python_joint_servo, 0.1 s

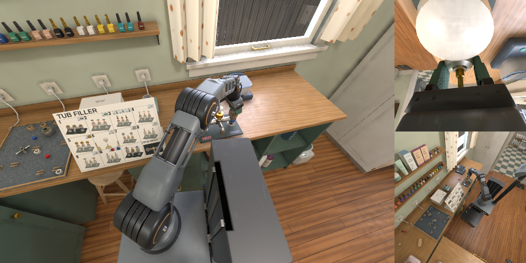R joints 123 56 60 -16 49 -133, -328 -519 139, -33 -11 -94, 32 -95 0, 52. Torso joints 579. Base. Head -95 52. Camera -67 92 740, -5 -61 -79, -100 9 0
arm.servo_j([2.151, 0.970, 1.055, -0.286, 0.860, -2.315])
arm.gripper.move(0.052)
torso.move(0.579)
base.move(0.000, 0.000, 0.000)
head.move(-1.657, 0.906)

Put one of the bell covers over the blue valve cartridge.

arm.servo_j([2.151, 0.975, 1.054, -0.288, 0.860, -2.314])
arm.gripper.move(0.063)
head.move(-1.654, 0.907)
